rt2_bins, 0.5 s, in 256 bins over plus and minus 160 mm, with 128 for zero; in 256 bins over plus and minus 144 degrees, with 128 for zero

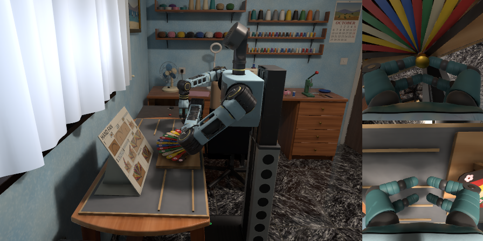R 324 -332 113, 0 0 -100, 0 100 0, 13, tips 19 -15 109, 19 14 109, -19 15 109, -19 -15 109. L 247 -41 72, 0 0 -100, -43 -90 0, 15, tips 19 15 108, 19 -16 108, -19 -5 107, -19 5 107. Base. Camera 290 1299 662, 3 -95 -32, -100 -3 1

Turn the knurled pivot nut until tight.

0 128 128 128 128 128 128 225 128 128 128 128 128 128 128 128 128 128 128 128 129 130 128 128 128 119 255 128 128 128 128 128 128 128 128 128 128 128 128 128 128 128
